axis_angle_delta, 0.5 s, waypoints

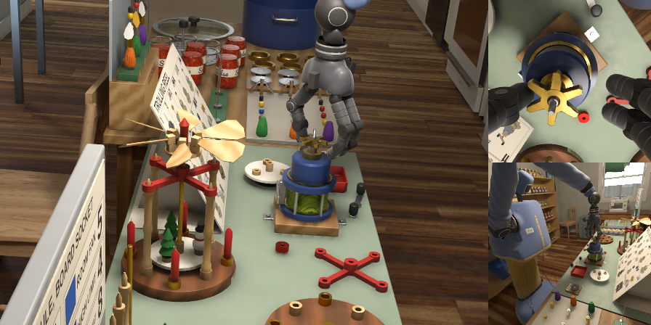R 646 94 184, 0 0 -100, -80 60 0, 68, tips 0 -46 173, 15 44 175, -15 44 174. Base. Camera 643 1600 807, 9 -91 -41, -99 -13 7

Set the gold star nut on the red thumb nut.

position: 0.8 0.7 0.0; rotation: -0.08 -0.55 -0.83 0.5; gripper: 6.5; thumb: 0.0 0.2 -0.2; index: 0.0 -0.2 -0.3; middle: 0.0 -0.3 -0.3
base: 0.0 0.0 0.0
